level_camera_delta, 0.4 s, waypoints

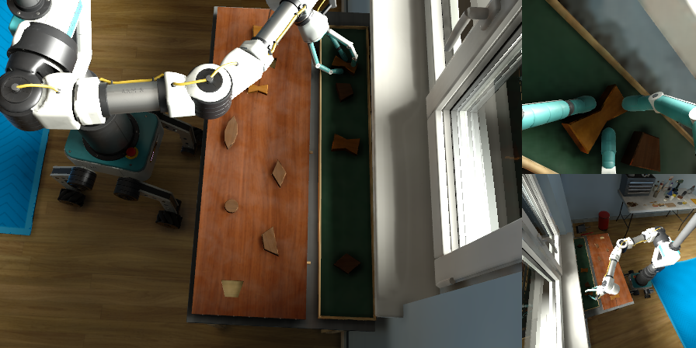R 248 1348 762, 63 73 -25, 2 -34 -94, 32, tips 0 -22 200, 19 11 199, -20 11 199. Base. Camera 1377, 0 95 31, 100 0 0

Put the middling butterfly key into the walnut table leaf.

R500502500500500500490t500505500i494496500m507496500 B500500500
